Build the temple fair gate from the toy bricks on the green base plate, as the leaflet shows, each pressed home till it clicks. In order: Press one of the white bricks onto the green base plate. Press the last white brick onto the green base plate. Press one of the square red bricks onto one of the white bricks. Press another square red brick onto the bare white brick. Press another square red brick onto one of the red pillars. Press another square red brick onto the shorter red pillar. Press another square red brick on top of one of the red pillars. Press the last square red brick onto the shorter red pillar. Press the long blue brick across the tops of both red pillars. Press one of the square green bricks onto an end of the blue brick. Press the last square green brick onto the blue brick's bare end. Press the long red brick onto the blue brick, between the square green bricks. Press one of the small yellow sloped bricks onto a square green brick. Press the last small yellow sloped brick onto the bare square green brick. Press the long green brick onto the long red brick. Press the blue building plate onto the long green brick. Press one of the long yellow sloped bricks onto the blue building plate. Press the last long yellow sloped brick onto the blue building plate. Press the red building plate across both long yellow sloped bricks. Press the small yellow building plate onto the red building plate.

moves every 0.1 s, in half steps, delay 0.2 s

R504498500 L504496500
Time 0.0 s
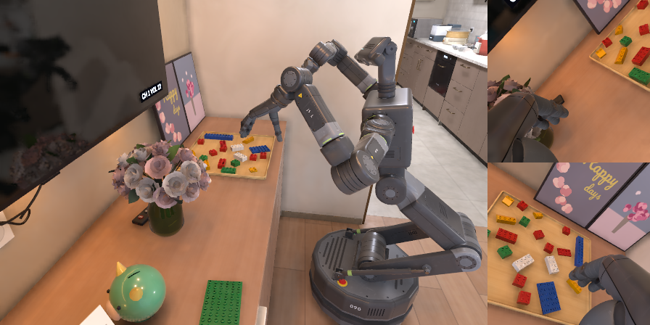C528 R549596577500600500410500543096t515488623i521606624m504606625r487607622l472604602e606557637 L514599488500600500590500457096t515512623i521394624m504394625r487393622l472396602e572601432

hold
Li501500500r500511501l500502501
L502498502i502500500m501500500r500542494l502524507
Li502500500m502500500r502563467l506554496
R502498502 Lr503550448l507560468
Ll505537455
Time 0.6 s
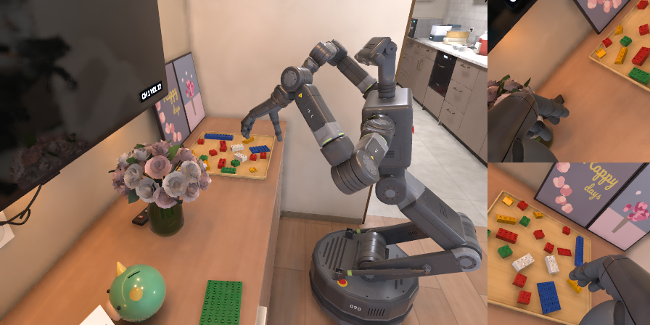C528 R549596576500600500410500543096t515488623i521606624m504606625r487607622l472604602e606557637 L514599488500600500590500457096t515512623i522395624m505394625r487424620l473412608e572601432

Ll501510466
Ll500500486
Li501502501r500499495l500499494
R509498515 L500504516t500494501i500508501m500506500
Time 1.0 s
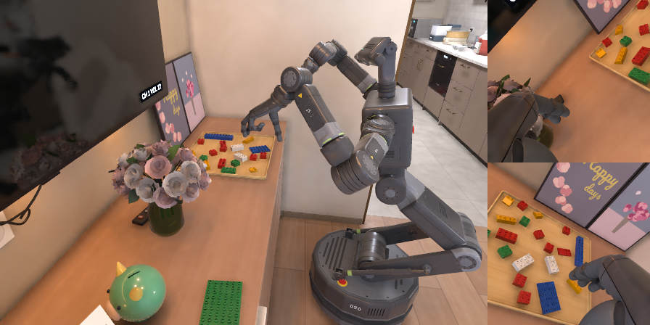C528 R549596577500600500410500543096t515488623i521606624m504606625r487607622l472604602e606557637 L514599488500600500590500457096t515512623i523394624m506394625r490461571l478462564e572601432

R520500538 L496514538t500489501i500509501m500512500
R528502563 L489526567500504500500t500492501i500505500m500512500
R533502574 L485534591500508500500t500494500i500504500m500505500
R534502578 L481540603500510500500t500496501i500502500
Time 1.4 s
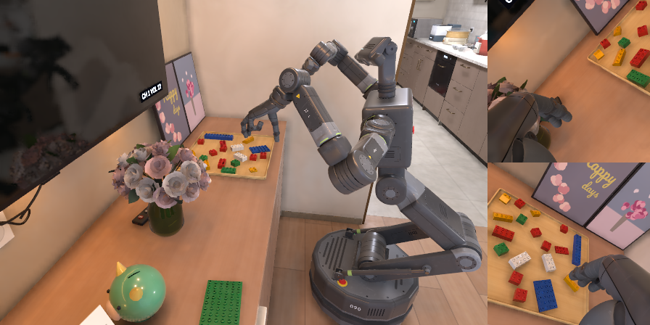C528 R551596581500600500410500543096t515488623i521606624m504606625r487607622l472604602e608557640 L513601493500600500590500457086t515504624i523403626m506403625r490460566l479461560e571601433

R536504576 L481542607500510502500t500487501i500506501m500504500r500500498l500500498
R534504576 L481542605500510502500t500499500i501500500m500501500r499500500l501500500
R534502576 L481544605500512500500t500494500i500503500m500504500r500500499l500500499
R536502578 L481544607502512500500t500505499i500499499m500499500r500500501l500500501e446508561
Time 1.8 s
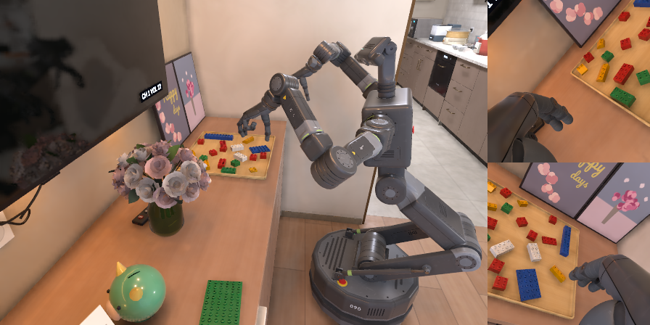C528 R557598597500600499410500543096t515488623i521606624m504606625r487607622l472604602e617561654 L509609513500600500587500451072t515495625i523408626m506408625r490460565l479461559e561602441

R536504578 L481544607500510500500
R533502572 L481542605500510502500i500499500
R530502563e554520538 L481542605502510502500
R522500544 L479542604502510502500
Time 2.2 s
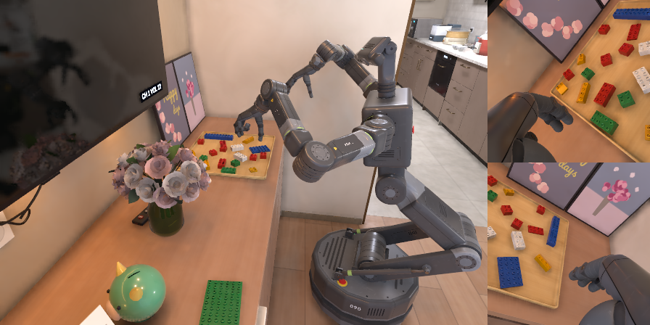C528 R564599613500600500410500543096t515488623i521606624m504606625r487607622l472604602e628566666 L504619535501600499583499444076t515498624i524407625m506407625r490460566l478461560e549605453

L479544604500510502500
R504498504 L481544605500510500500e465514583
L481544605502512500500e471514584
L481546605502512502500e475516584
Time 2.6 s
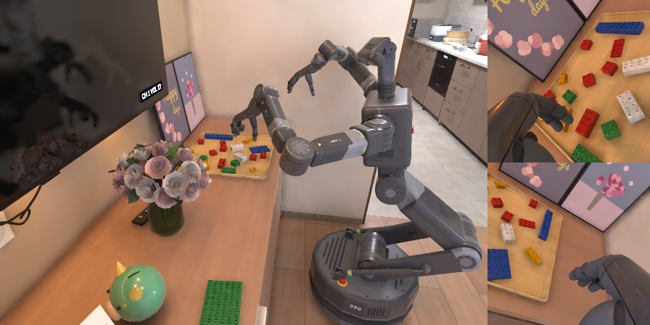C528 R567599620500600500410500543096t515488623i521606624m504606625r487607622l472604602e636569672 L500628556500600499579499438077t515499624i524407626m506407625r490460566l478461560e540608469

L482550601500510502500
L483564589500510502500
L485578573502510502500
L491584547502508502500
